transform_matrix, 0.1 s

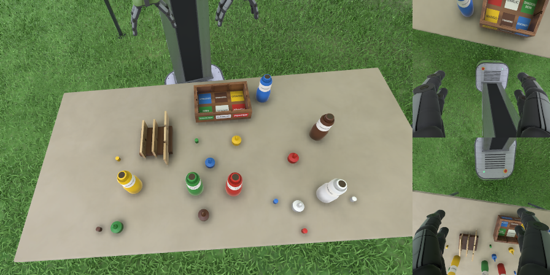R 345 -162 1048, 1 0 -100, 0 100 0, 126, tips 18 -74 147, 18 74 147, -18 74 147, -18 -74 147. L 348 160 1017, 1 0 -100, 0 -100 0, 126, tips 18 74 147, 18 -74 147, -18 -74 147, -18 74 147. Base. Camera 1148 -121 1595, -47 6 -88, 23 97 -5
right matrix: -1.000 0.000 0.006 0.345 0.000 1.000 -0.004 -0.162 -0.006 -0.004 -1.000 1.048; gripper: 0.126; thumb: 0.018 -0.074 0.147; index: 0.018 0.074 0.147; middle: -0.018 0.074 0.147; ring: -0.018 -0.074 0.147
left matrix: 1.000 0.000 0.006 0.348 0.000 -1.000 -0.003 0.160 0.006 0.003 -1.000 1.017; gripper: 0.126; thumb: 0.018 0.074 0.147; index: 0.018 -0.074 0.147; middle: -0.018 -0.074 0.147; ring: -0.018 0.074 0.147
base: 0.000 0.000 0.000

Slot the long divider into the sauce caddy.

right matrix: -1.000 0.000 0.002 0.349 0.000 1.000 -0.002 -0.164 -0.002 -0.002 -1.000 1.046
left matrix: 1.000 0.000 0.003 0.353 0.000 -1.000 -0.002 0.158 0.003 0.002 -1.000 1.016
base: 0.035 -0.017 0.014
